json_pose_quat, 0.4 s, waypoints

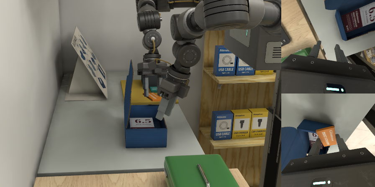R 439 -58 993, 0 34 -94, -92 -36 -13, 49. L 448 263 1039, 28 -7 -96, -58 -81 -10, 46. Camera 644 1407 1515, -10 -94 -33, -99 10 1
{"right": {"position": [0.439, -0.058, 0.993], "rotation": [0.141, -0.820, 0.546, 0.095], "gripper": 0.049}, "left": {"position": [0.448, 0.263, 1.039], "rotation": [0.008, -0.939, 0.311, -0.144], "gripper": 0.046}}

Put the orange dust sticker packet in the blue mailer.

{"right": {"position": [0.453, 0.097, 0.982], "rotation": [0.185, -0.687, 0.700, 0.056], "gripper": 0.038}, "left": {"position": [0.448, 0.263, 1.040]}}
